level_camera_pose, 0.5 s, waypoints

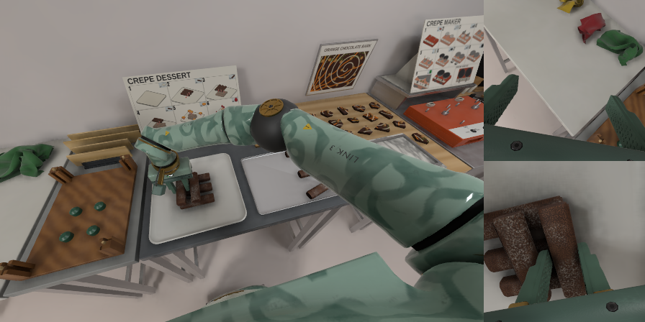R -204 501 302, 1 100 1, -97 1 -26, 32. L -668 176 -62, -63 65 43, 57 1 82, 102. Base. Head -15 50. Camera 548, 0 77 64, 100 0 0
R449625325501600501403501474032 L333544234437565543557501582102 B500500500 E500500

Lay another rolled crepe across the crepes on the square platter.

R450621325501600500403501475032
